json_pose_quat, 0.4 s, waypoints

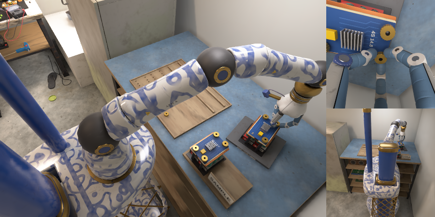R 632 -247 958, 0 1 -100, 99 -15 -1, 15, tips 0 -15 146, 14 6 146, -14 9 146. Base. Camera 16 -317 1597, 38 48 -79, 79 -61 2
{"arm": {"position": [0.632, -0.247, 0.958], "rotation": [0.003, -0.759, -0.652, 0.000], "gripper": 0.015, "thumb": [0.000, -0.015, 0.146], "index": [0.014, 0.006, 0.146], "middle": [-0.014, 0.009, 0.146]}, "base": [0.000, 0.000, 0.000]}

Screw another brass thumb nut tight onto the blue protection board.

{"arm": {"position": [0.631, -0.248, 0.958], "rotation": [0.004, -0.971, -0.238, 0.002], "gripper": 0.000, "thumb": [0.000, -0.003, 0.140], "index": [-0.005, 0.002, 0.136], "middle": [0.001, -0.003, 0.137]}}
